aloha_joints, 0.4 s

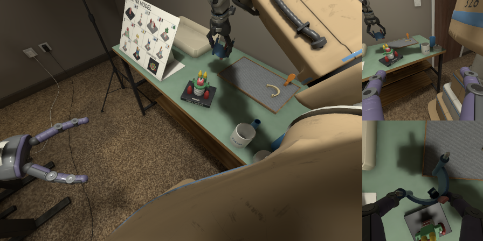R joints 110 4 131 54 41 43 2, 526 -521 176, 6 -31 -95, -98 -20 1, 62, tips 0 -39 146, 0 40 146. L joints 43 40 -30 106 -76 32 130, 315 90 241, -24 -93 -28, -96 26 -4, 126, tips 0 75 146, 0 -74 147. Torso joints 510. Base. Camera 81 -37 566, 45 -28 -84, -53 -85 0
[0.756, 0.698, -0.524, 1.843, -1.326, 0.557, 2.267, 1.00, 0.000, 0.075, 0.146, 0.000, -0.074, 0.147, 1.914, 0.077, 2.284, 0.940, 0.711, 0.746, 0.039, 0.49, 0.000, -0.039, 0.146, 0.000, 0.040, 0.146, 0.510, 0.000, 0.000, 0.000]

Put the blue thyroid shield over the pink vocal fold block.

[0.756, 0.699, -0.524, 1.844, -1.325, 0.556, 2.268, 1.00, 0.000, 0.075, 0.146, 0.000, -0.074, 0.147, 1.947, -0.126, 2.319, 0.965, 0.573, 0.947, 0.318, 0.38, 0.000, -0.025, 0.143, 0.000, 0.018, 0.143, 0.510, 0.000, 0.000, 0.000]
